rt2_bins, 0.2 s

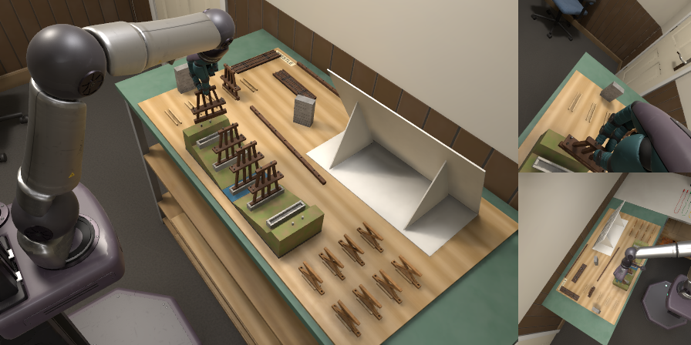R 501 160 211, 6 -6 -100, 10 99 -5, 3, tips 15 39 124, 22 58 124, 3 57 122, -10 40 66, -21 39 60. Base. Camera 115 -631 861, 38 55 -74, 82 -58 0

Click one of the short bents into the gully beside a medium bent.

0 125 118 118 127 128 144 255 128 128 128 128 128 128 128 128 128 128 128 128 128 128 128 128 128 128
